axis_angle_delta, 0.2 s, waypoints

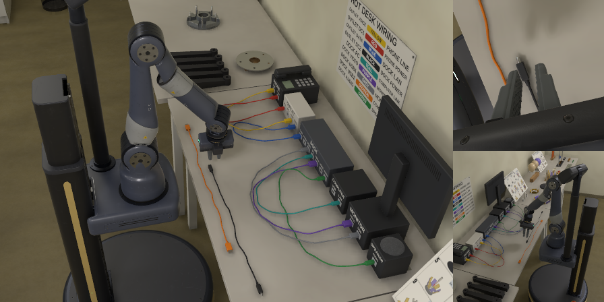R 314 49 66, 3 32 -95, 100 -7 1, 19. Base. Camera -38 -1305 1280, 21 73 -65, 96 -26 2

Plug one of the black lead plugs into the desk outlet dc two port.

position: -1.5 -1.4 -1.1; rotation: -0.07 0.02 1.00 7.0
base: 0.0 0.0 0.0
